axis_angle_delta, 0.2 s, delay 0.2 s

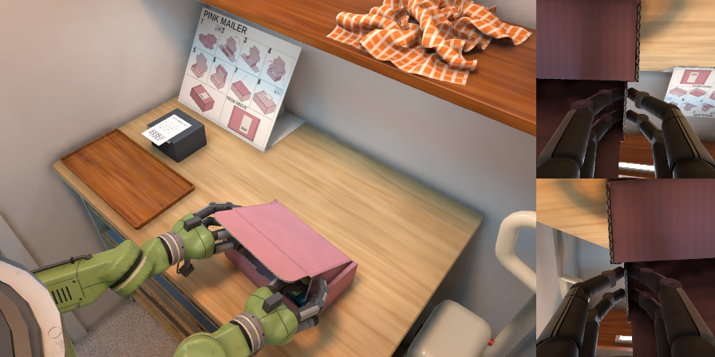R 481 -125 911, 96 -9 -28, 10 100 1, 1, tips 18 -7 145, 18 9 146, -18 10 147, -18 -7 146. L 499 90 911, 96 -8 -28, 8 100 -2, 1, tips 18 8 146, 18 -9 147, -18 -10 147, -18 7 146. Base. Camera 147 -325 1580, 51 48 -71, 68 -73 0

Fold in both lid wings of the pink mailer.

right position: 0.0 0.0 0.0; gripper: 2.2; thumb: 0.0 -1.5 0.0; index: 0.0 1.3 0.0; middle: 0.0 1.2 -0.1; ring: 0.0 -1.6 0.0
left position: 0.0 0.0 -0.1; gripper: 2.1; thumb: 0.0 1.4 0.0; index: 0.0 -1.1 0.0; middle: 0.0 -1.1 0.0; ring: 0.0 1.4 0.0
base: 0.0 0.0 0.0
